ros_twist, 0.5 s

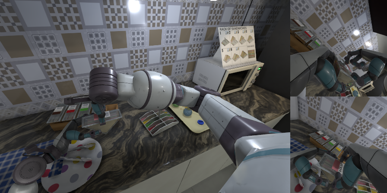R 615 -102 206, 2 8 -100, 98 -19 0, 26, tips 24 27 134, 25 90 136, 9 56 78. L 621 -72 171, -20 -98 -5, -98 20 -1, 82, tips 22 -7 153, 30 -109 155, 6 -109 154. Base. Head -34 35. Camera 176 -50 595, 68 -46 -57, -56 -83 0

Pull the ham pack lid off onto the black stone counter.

right_twist: {linear: {x: 0.000, y: 0.000, z: 0.000}, angular: {x: 0.00, y: 0.00, z: 0.00}}
right_gripper: {position: 0.011}
right_thumb: {thumb_x: 0.000, thumb_y: 0.000, thumb_z: 0.000}
right_index: {index_x: 0.000, index_y: 0.000, index_z: 0.000}
right_middle: {middle_x: 0.000, middle_y: 0.000, middle_z: 0.000}
left_twist: {linear: {x: -0.003, y: -0.011, z: 0.000}, angular: {x: 0.00, y: 0.00, z: 0.00}}
left_gripper: {position: 0.078}
left_thumb: {thumb_x: 0.000, thumb_y: -0.007, thumb_z: 0.000}
left_index: {index_x: 0.000, index_y: 0.006, index_z: 0.000}
left_middle: {middle_x: 0.000, middle_y: 0.006, middle_z: 0.000}
cmd_vel: {linear: {x: 0.000, y: 0.000}, angular: {z: 0.000}}
head: {pan: 0.00, tilt: 0.00}
